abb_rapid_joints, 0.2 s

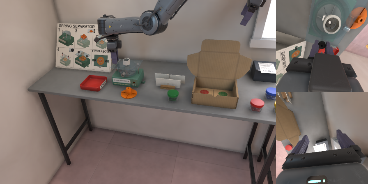R joints -10 12 -38 141 5 -106 150, 304 -57 335, 28 19 -94, 89 -43 17, 94. L joints 15 29 41 55 -65 -78 -86, 391 622 135, 0 1 -100, -98 22 0, 25. Torso joints 620. Base. Camera -763 559 697, 82 -4 -57, -9 -99 -7
T_ROB_R: MoveAbsJ [-10.2,11.7,-37.7,140.6,4.7,-105.6,149.6], vmax, fine, tool0;
T_ROB_R: g_MoveTo 94.0;
T_ROB_L: MoveAbsJ [15.0,29.0,41.1,54.7,-65.4,-78.4,-85.6], vmax, fine, tool0;
T_ROB_L: g_MoveTo 25.0;
Set_torso [620.0];
Set_base [0.0,0.0,0.0];

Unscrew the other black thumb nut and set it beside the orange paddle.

T_ROB_L: MoveAbsJ [14.9,29.0,41.1,54.7,-65.4,-78.5,-85.6], vmax, fine, tool0;
T_ROB_L: g_MoveTo 17.3;
Set_base [0.0,0.1,0.0];
